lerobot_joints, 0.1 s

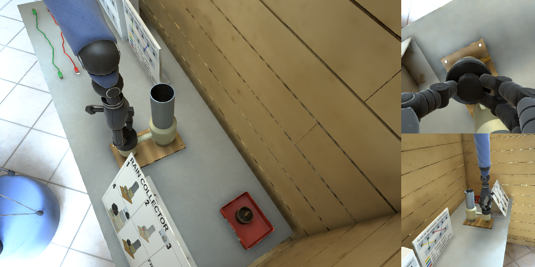R joints 113 14 135 117 36 0 121, 485 -638 190, 0 0 -100, 89 45 0, 30, tips 0 -27 176, 15 27 177, -15 26 177. Torso joints 883. Base. Camera 178 -982 971, 49 12 -87, 43 -89 12
{"j1.pos": 113.1, "j2.pos": 14.2, "j3.pos": 134.6, "j4.pos": 117.2, "j5.pos": 35.8, "j6.pos": 0.2, "j7.pos": 121.1, "grip.pos": 20, "thumb_x.pos": 0.0, "thumb_y.pos": -26.5, "thumb_z.pos": 175.7, "index_x.pos": 15.2, "index_y.pos": 26.6, "index_z.pos": 177.3, "middle_x.pos": -15.2, "middle_y.pos": 25.7, "middle_z.pos": 177.5, "t1.pos": 883.3, "forward.pos": 0.0, "left.pos": 0.0, "turn_left.pos": 0.0}

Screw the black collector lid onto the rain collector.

{"j1.pos": 113.2, "j2.pos": 14.2, "j3.pos": 134.5, "j4.pos": 117.2, "j5.pos": 35.8, "j6.pos": 0.2, "j7.pos": 121.0, "grip.pos": 10, "thumb_x.pos": 0.0, "thumb_y.pos": -8.0, "thumb_z.pos": 168.7, "index_x.pos": 15.2, "index_y.pos": 11.1, "index_z.pos": 172.3, "middle_x.pos": -15.2, "middle_y.pos": 10.2, "middle_z.pos": 172.5, "t1.pos": 883.3, "forward.pos": 0.0, "left.pos": 0.1, "turn_left.pos": 0.0}
